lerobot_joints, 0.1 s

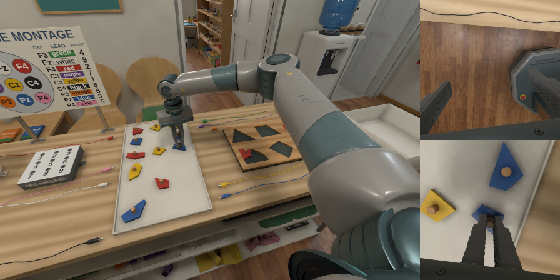R joints 96 31 -107 81 -83 76 55, 699 -206 30, 0 0 -100, -12 -99 0, 12. L joints -5 120 12 130 117 -76 41, 390 411 228, 0 0 -100, 0 -100 0, 128. Torso joints 623. Base. Head -29 41. Camera 129 -40 557, 66 -37 -66, -48 -88 0
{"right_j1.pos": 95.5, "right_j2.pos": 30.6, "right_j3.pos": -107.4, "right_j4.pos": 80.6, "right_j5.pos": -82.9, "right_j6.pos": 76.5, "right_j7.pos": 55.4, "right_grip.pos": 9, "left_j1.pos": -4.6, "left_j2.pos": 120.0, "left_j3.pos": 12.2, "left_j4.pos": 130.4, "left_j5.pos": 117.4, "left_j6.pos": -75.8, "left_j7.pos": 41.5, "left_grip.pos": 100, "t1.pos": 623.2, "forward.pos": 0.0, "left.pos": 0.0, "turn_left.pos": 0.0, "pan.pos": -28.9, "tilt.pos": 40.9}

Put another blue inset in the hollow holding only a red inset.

{"right_j1.pos": 96.2, "right_j2.pos": 30.7, "right_j3.pos": -107.1, "right_j4.pos": 80.9, "right_j5.pos": -82.5, "right_j6.pos": 77.1, "right_j7.pos": 55.5, "right_grip.pos": 5, "left_j1.pos": -4.6, "left_j2.pos": 120.0, "left_j3.pos": 12.2, "left_j4.pos": 130.4, "left_j5.pos": 117.4, "left_j6.pos": -75.8, "left_j7.pos": 41.5, "left_grip.pos": 100, "t1.pos": 623.2, "forward.pos": 0.0, "left.pos": -0.2, "turn_left.pos": 0.0, "pan.pos": -28.9, "tilt.pos": 40.9}
